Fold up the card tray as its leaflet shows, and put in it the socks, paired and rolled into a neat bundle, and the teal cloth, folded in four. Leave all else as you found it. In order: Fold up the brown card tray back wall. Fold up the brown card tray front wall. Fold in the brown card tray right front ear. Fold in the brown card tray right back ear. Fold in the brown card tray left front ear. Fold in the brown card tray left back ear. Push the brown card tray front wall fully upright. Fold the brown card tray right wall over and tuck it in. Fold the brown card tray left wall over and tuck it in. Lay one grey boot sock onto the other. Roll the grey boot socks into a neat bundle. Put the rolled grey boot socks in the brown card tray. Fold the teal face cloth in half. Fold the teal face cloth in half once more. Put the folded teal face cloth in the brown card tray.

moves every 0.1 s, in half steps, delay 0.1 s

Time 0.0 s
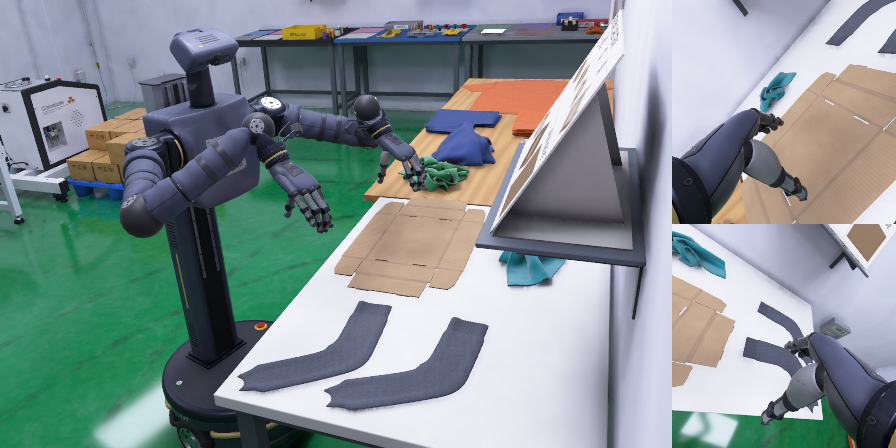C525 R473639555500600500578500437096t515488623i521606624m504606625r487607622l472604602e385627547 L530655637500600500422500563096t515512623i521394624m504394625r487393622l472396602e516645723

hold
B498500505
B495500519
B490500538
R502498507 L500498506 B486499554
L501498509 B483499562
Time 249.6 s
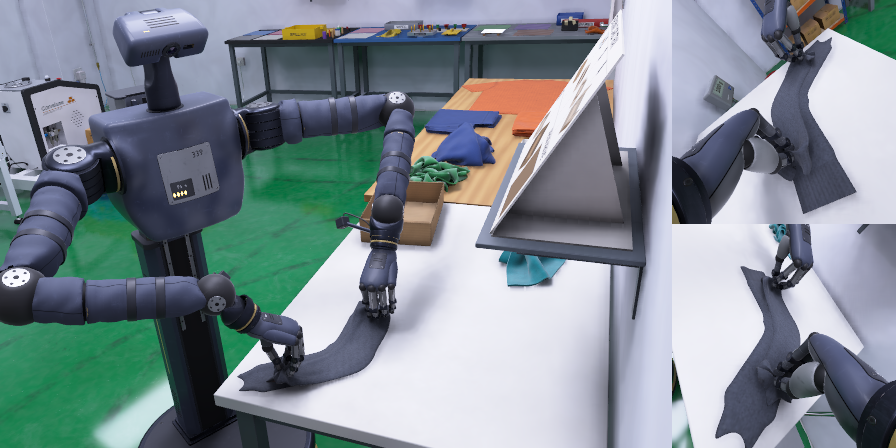C525 R460687490502600500596498527000t515536625i522549625m504548625r487547622l472549610e361622461 L504686530500600498531502595000t515464625i522450626m504450626r488453622l472451610e529601621

R493518514e499506504 L483518506e492566529
R494516515 L490516509500500500500e488560527
R498510512 L495510507e490542522
R498506506 L495506502e494522511
hold
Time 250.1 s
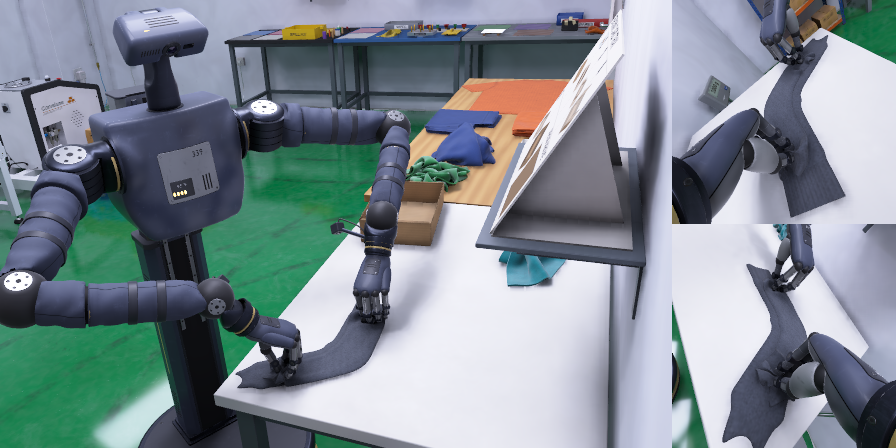C525 R459690493502600500596498527000t515536625i522549625m504547625r487547622l472549610e361624462 L502690531499600498532502595000t514464625i522450626m504450626r488453622l472451610e527614627

R500502500
hold
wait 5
R496502499t501513496i499493498m501497499r500501500l500501500 L501502503t502485495i499507497m500503498r500499500
R494502498t501503498i500504501m500508501r499509501l498506501 L502504505t501496498i500496501m500493500r499489501l497491501
R492502497t500486499i500519502m500526502r498525502l498523502 L502504507t501513499i500482502m500478501r499478501l497480502
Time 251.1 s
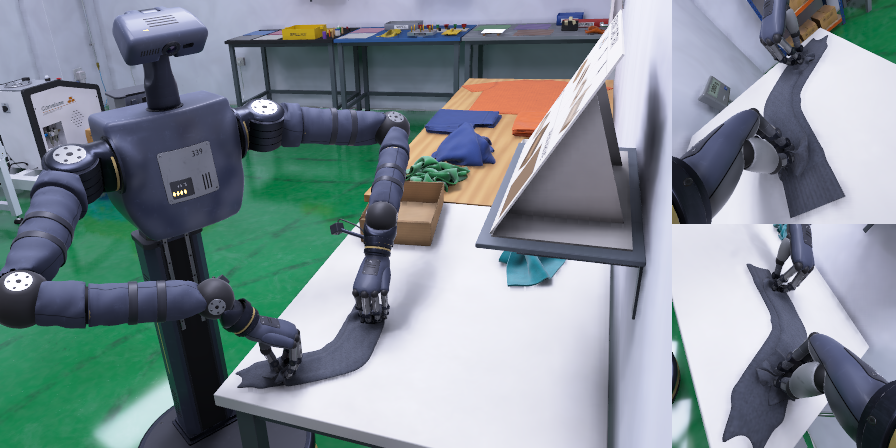C525 R459690493502600500596498527000t515536625i522549625m504548625r487547621l472549610e361624462 L502690531499600498532502595000t514464625i522450625m504450626r488453622l472451610e527614627

R492502497t500478499i501530500m500528501r500527501l500531500 L502502507t501522499i500472501m500474501r499470500l500471500
R492500497t500475500i499528498m501521499r501518499 L502502507t500525500i499474499m500481500r501478499l502477499
R494502498t500481499i498522496m501518497r502509498l502511498 L502502507t500520499i498477496m500485498l502488498
R494502498t500488499i498512497m500513497r501507499l501505499 L502500505t500507499i498485496m500490498r501495499l501495499
R494500500t500493499i500501500 L502500505t500502500i499490497m500492499
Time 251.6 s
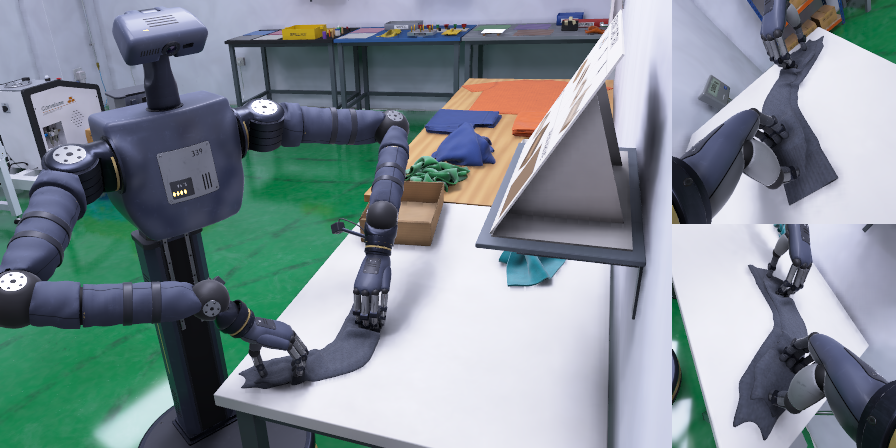C525 R457690492502600500596498527056t515511624i521583624m505581624r487576622l472581610e358624462 L502690533499600498532502595055t515489624i520418624m504420625r488421622l472419610e526613629

R492500499t500501500m500502501r500501500l501499499 L502500505t500498501i501501501m500499501
R492500497t500515500i500492502m500495502r500498500l500497500 L502500507t500493500i501506502r500503500l500502500
R492500497t502530497i500487500m500491501 L502500507t501484499i501512502m500505501
R494500498t503539491i500481498m500488499l500499500 L502500507t502476496i500514500m500507499
R494500498t502528492i500484497m500489498r500495500l500496500 L502500507t501479496i500512499m500507499r500503500l500503500
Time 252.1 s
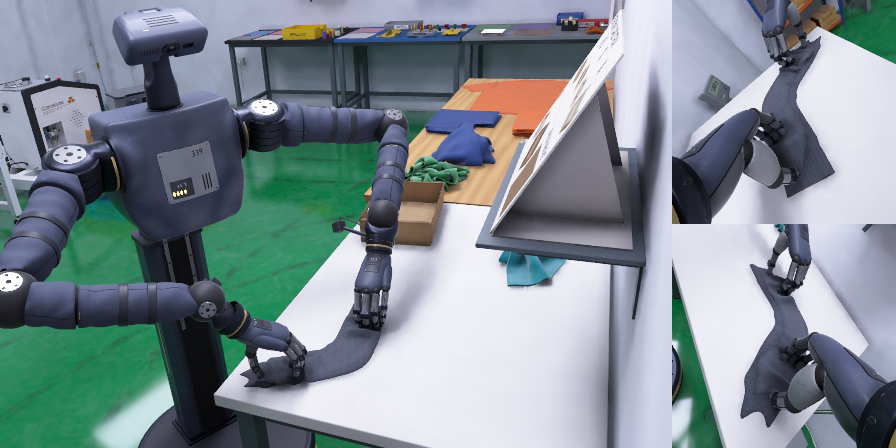C525 R455690492502600500596498527043t515522623i521577625m504581625r488578622l472580609e357623462 L503690535499600498532502595049t515482624i521419625m504417625r488421621l472419610e526613630

R494500498t500509498i500492499m500491499r500491500l500492500 L502500507t500491498m500507499r500506500l500506500
R492500497t499494504i500499501r500490500l500490500 L502500507t499500501m500505500r500507500l500508500
R492500497t499490505i500501501m500497501r500492500l500492500 L502500507t499505502i500501500r500506500
R492500497t499491504i500501501r500494500l500494500 L504500508t499506502i500500501r500505500l500504500
R492500499t499493502i500501501r500496500l500496500 L504500508m500501500l500503500
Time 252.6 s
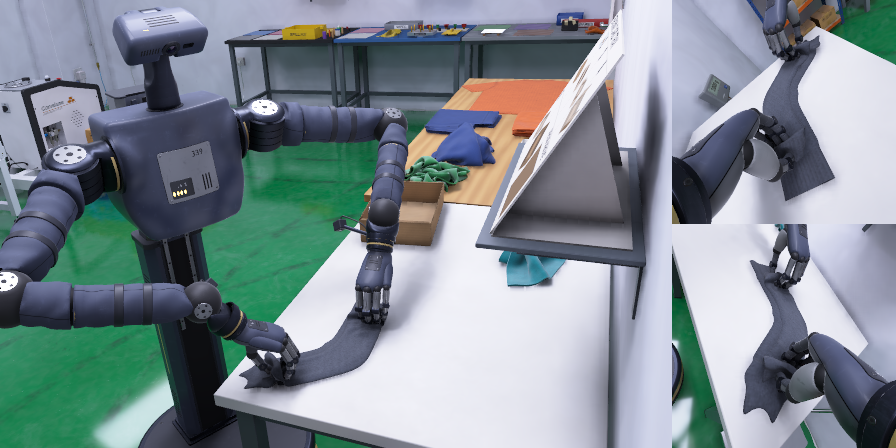C525 R453690491502600500596498527011t516540621i521564624m504569624r488568622l472569609e355623461 L503690536499600498532502595023t516466622i521430624m504427624r488429621l472428610e526612632

R494500500r500497500 L502500507t500504501r500502500
R494500498t499496501i500501500l500498500 L502500507t500503501r500502500l500502500
R496500499m500499501 Lm500501501
Rt500497501i500501500m500500501 Lt500502500
hold
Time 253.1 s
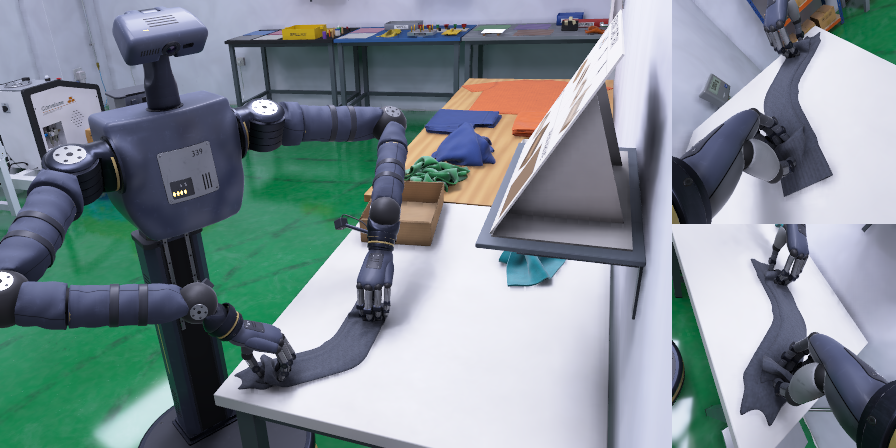C525 R452690491502600500596498527020t515532623i521566625m504568625r488563622l472565609e353623461 L504690538499600498532502595028t515472624i521430625m504428625r488434621l472431610e525612633

Lt500501500l500501500
hold
Rt500499501
R498494499 L501494503
R494484498r500499500 L502486507
R491470497m500499500l500499500 L503474510
R486456497t500495500i500503500m500501500r500507500l500507500 L503462510t500506501i500497501m500498500r500492500l500492500
R488446498t500486500i500511501m500510500r500510500l500515500 L500454504t500513501i500490501m500491500r500485500l500487500
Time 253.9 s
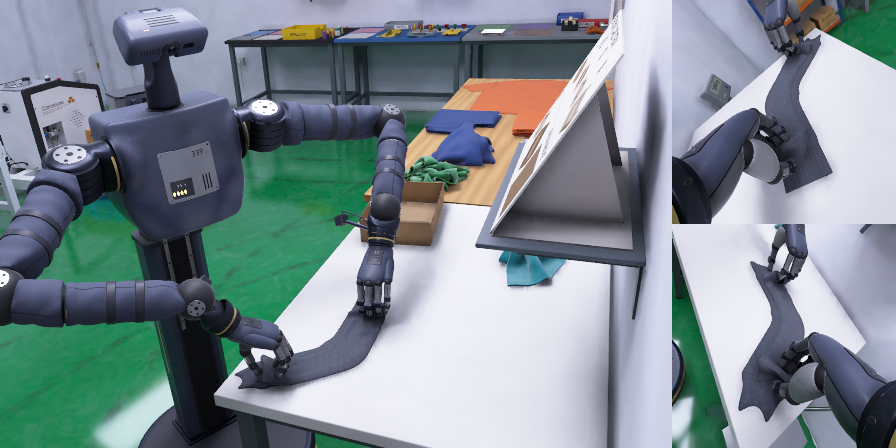C525 R450687490502600500596498527022t515530625i521566625m504568625r488562622l472564609e352621461 L504688539499600498532502595029t515473624i521430625m504428625r488434621l472432610e525610635

R490444498t500484500i500513501m500512500r500516500l501515500 L499454497t500512500i500490500r500488500l500488499
R492452497i500510500l501511499 L496458492r500493500l500493499
R494464498m500504500r500508500 L497468490
R498476499 L499480491
Rl500501500
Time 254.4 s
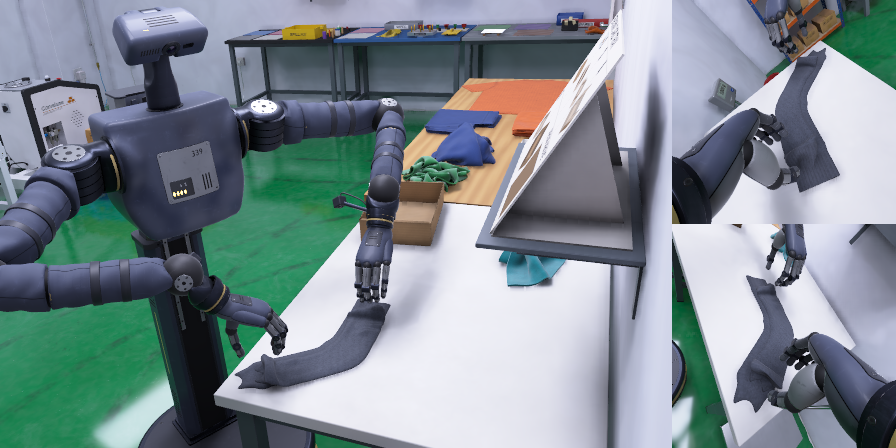C525 R448674490502600500596498527051t515514625i521580625m504580625r487579622l473582609e348615460 L504676539499600498532502595051t515486624i521420625m504420626r488419622l472418609e524607638

R500498500
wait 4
L498500499
hold
hold
hold
R491496495501500498500 L491498488501504498500
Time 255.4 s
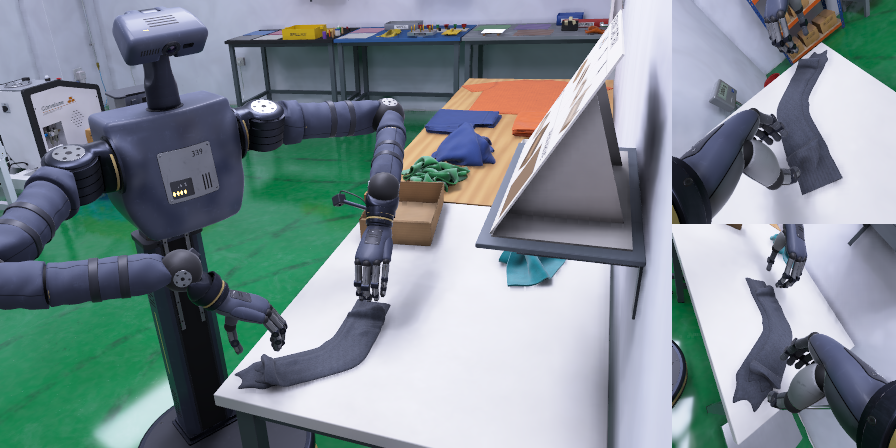C525 R448673490502600500596498527053t515513625i521580625m504580625r487581622l473583609e348614460 L504676538499600498532502595052t515486624i521419625m504420626r488419622l472418609e524607637

R483494487 L481496476501512498500
R473490480501502496500 L468494460500520500500
R467488475501504496500e456484505 L459492449500526500500e517508436
R463488474501506496500 L454492445500528500500e517506425
R464488472501506496500 L453494449500528500500
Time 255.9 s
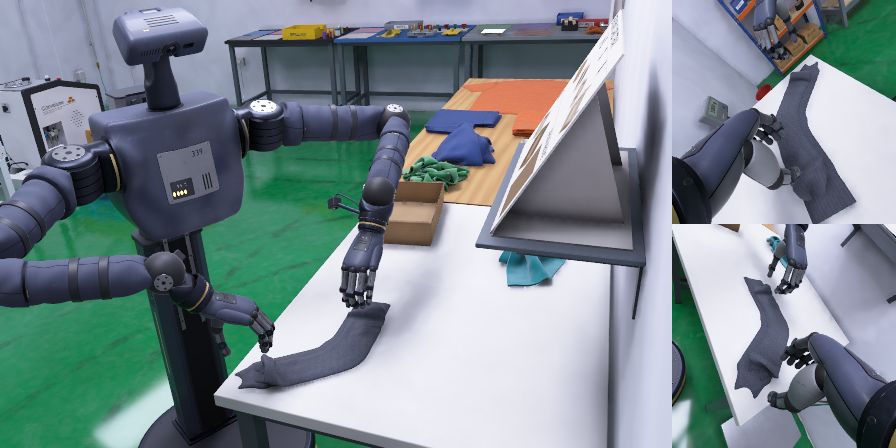C525 R441670485505600501597494525053t515513625i521580625m504580625r487581622l473583609e338612461 L495674527499600499549502587052t515486624i521419625m504420626r488419622l472418609e528610623

R464490472501504496500 L452498450500528500500
R464490472501504496500 L452498450500528500500
R462494471501504496500 L450498450500528500500
R462496471501504496500 L448498451500528500500
R464498472501504496500 L446498450500528500500
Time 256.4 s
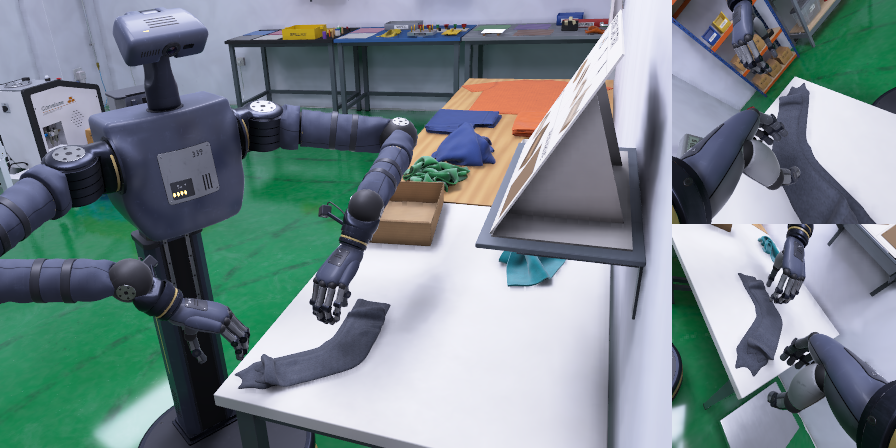C525 R431668477509600502597490521053t515513625i521580625m504580625r487581622l473583609e325610465 L482674514499600499570501571052t515486624i521419625m504420626r488419622l472418609e529613603

R463498474500504496500 L441500451500526500500
R464500472500504496500 L438502449501526498500
R464500472501504496500 L431504449499526497500
R464500472501504496500 L429506450501526498500
R462500471501504498500 L430508453501524498500e467502415
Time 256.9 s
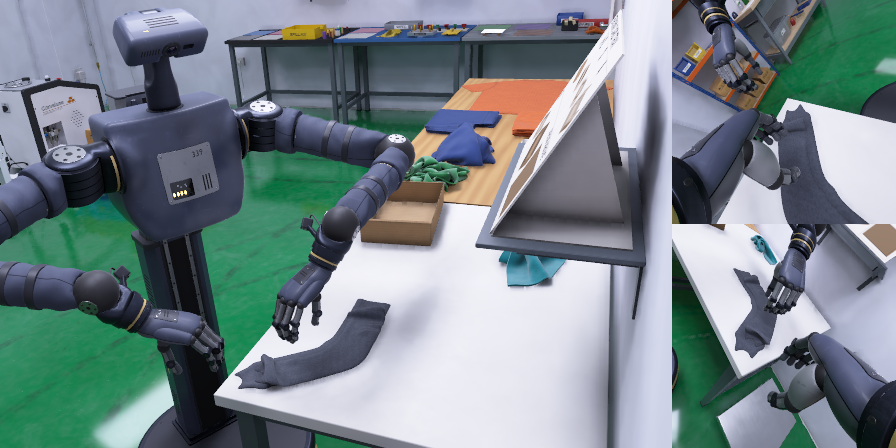C525 R421668469513599502598486517053t515513625i521580625m504580625r487581622l473583609e314608471 L464674501500600500586500551052t515486624i521419625m504420626r488419622l472418609e523617580

R464500472501504498500 L434510459501524498500e464504423
R464500472501504496500 L440512465501524498500
R464500472501504496500 L452520474501524498500
R465500472501504496500 L464526482499522497500
R472500477 L477534492500516500500
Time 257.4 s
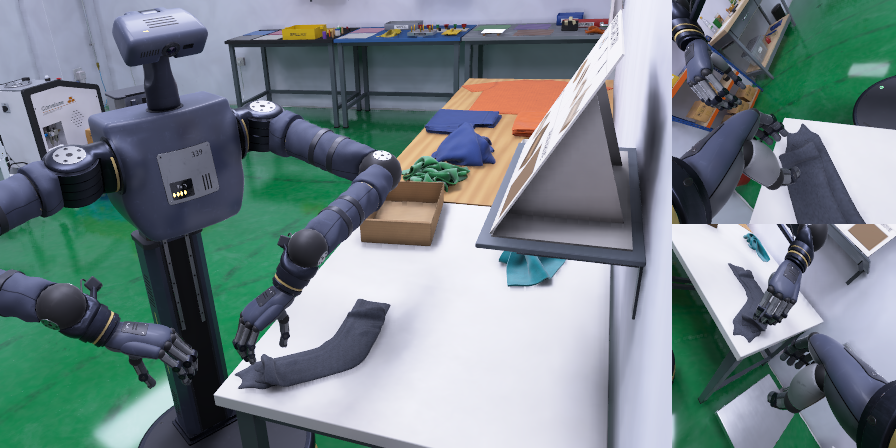C525 R412668462516599502598484513053t515513625i521580625m504580625r487581622l473583609e308607475 L451678492502600501594498533052t515486624i521419625m504419626r488419622l472418609e515619565

R478500484 L488536498500508500500
R490500492 L496524500
R499500497498502499500
R500498500 L500500500
R499498502500500500500
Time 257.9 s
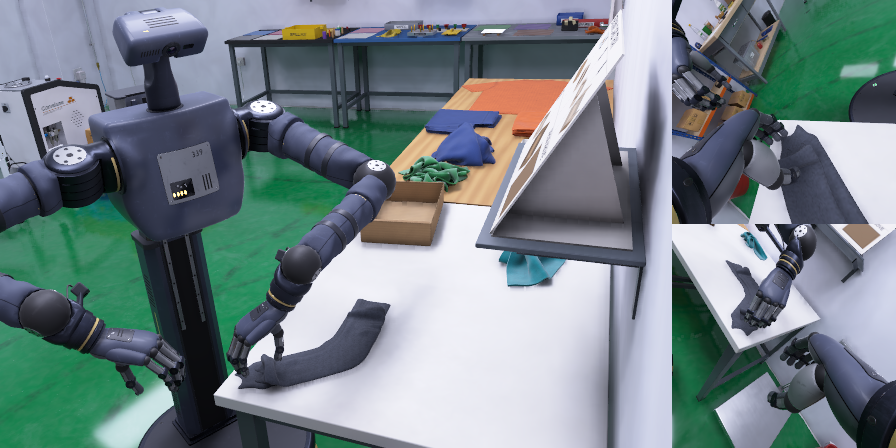C525 R409668459517598502598483512053t515513625i521580625m504580625r487581622l473583609e304606478 L448684492502600501596498528052t515486624i521419625m504419626r488419622l472418609e511622561

R500500500
L502500501
hold
hold
L500508500
